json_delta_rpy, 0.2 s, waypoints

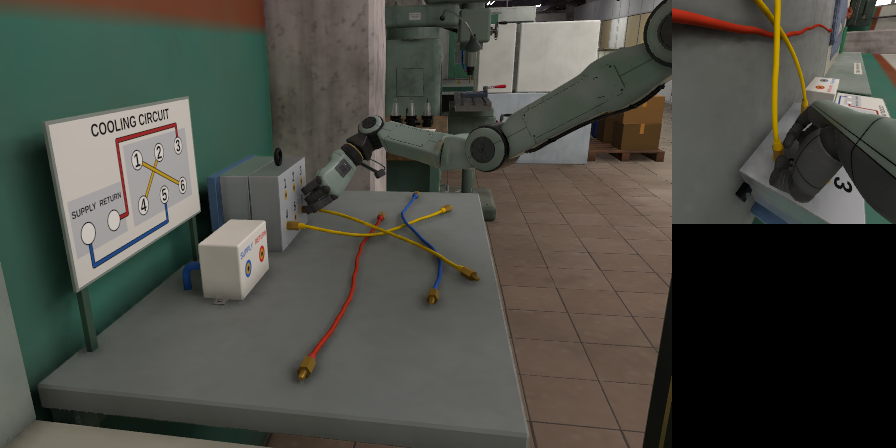R 632 564 899, 41 68 -61, -91 39 -17, 8, tips 24 38 128, 24 75 131, 8 54 75, -13 52 67. Base. Camera -711 792 1277, 93 -21 -30, -23 -97 -3

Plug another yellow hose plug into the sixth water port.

{"arm": {"position": {"x": -8.0, "y": -11.5, "z": 17.8}, "rotation": {"roll": 0.0, "pitch": 0.0, "yaw": 0.1}, "grip": 0.17, "thumb": {"thumb_x": -1.0, "thumb_y": -10.0, "thumb_z": 1.0}, "index": {"index_x": -1.0, "index_y": 10.0, "index_z": -1.0}, "middle": {"middle_x": 0.0, "middle_y": -2.0, "middle_z": 8.0}, "ring": {"ring_x": 0.0, "ring_y": -2.0, "ring_z": 6.0}}, "base": {"forward": -0.1, "left": 0.0, "turn_left": 0.0}}
